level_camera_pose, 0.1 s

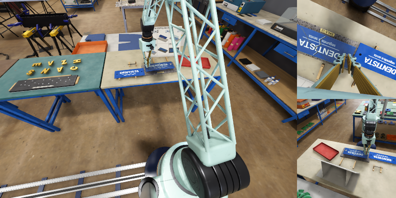R -11 610 855, 0 100 0, -91 0 -41, 9. Base. Camera 1565, 0 81 58, 100 0 0
R497652464500600500409500459009 B500500500

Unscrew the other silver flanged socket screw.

R497652464500600500429500430000
